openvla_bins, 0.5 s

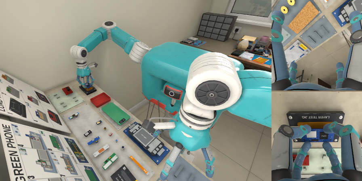R -320 -42 882, -2 79 61, -2 61 -79, 35, tips 0 -23 123, 25 0 123, 0 25 123, -25 0 123. L 110 152 338, -2 78 62, -75 -42 51, 126, tips 0 73 123, 73 0 123, 0 -73 123, -73 0 123. Base. Camera 565, 2 -79 -62

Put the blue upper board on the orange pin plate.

126 130 132 130 129 126 40 128 128 128 128 128 128 128 128 128 128 128 128 128 128 128 128 128 128 255 128 128 128 128 128 128 128 128 128 128 128 128 128 128 128
